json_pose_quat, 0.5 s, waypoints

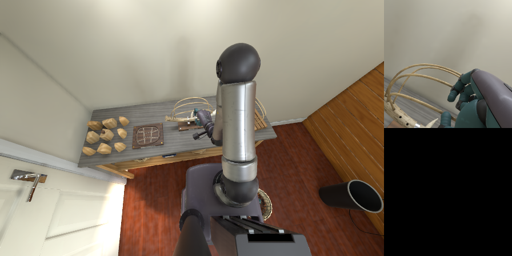R 453 134 218, 48 37 -80, 81 17 56, 9, tips 18 30 106, 18 64 108, 6 44 74, -10 41 63, -22 41 58. Base. Head 0 60. Camera 10 154 864, 50 0 -87, 0 -100 0
{"arm": {"position": [0.453, 0.134, 0.218], "rotation": [0.084, 0.568, 0.759, 0.307], "gripper": 0.009, "thumb": [0.018, 0.030, 0.106], "index": [0.018, 0.064, 0.108], "middle": [0.006, 0.044, 0.074], "ring": [-0.010, 0.041, 0.063], "little": [-0.022, 0.041, 0.058]}, "base": [0.000, 0.000, 0.000], "head": [0.001, 1.048]}

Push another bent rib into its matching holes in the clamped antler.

{"arm": {"position": [0.505, 0.013, 0.259], "rotation": [0.041, 0.779, 0.571, 0.255], "ring": [-0.010, 0.040, 0.065], "little": [-0.021, 0.040, 0.059]}}
